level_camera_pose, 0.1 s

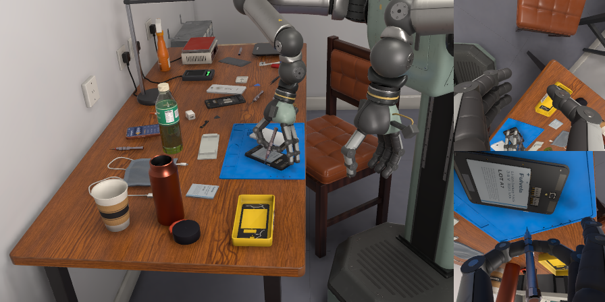R 66 702 1224, -32 91 -25, 82 14 -56, 5, tips 0 -13 129, 23 81 144, 0 10 131, -23 81 144. L 245 553 862, -16 98 -8, -90 -18 -40, 52, tips 0 36 145, 23 -34 146, 0 -34 146, -23 -34 146. Base. Camera 770, -4 49 87, 100 8 0
R517676556468591475582514444005t500500500i500500500m500500500r500500500 L561638465484598492410482460052t500500500i500500500m500500500r500500500 B500500500

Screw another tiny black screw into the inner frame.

R521677551456585470567509427000t500522483i500501500m500467468r500501500
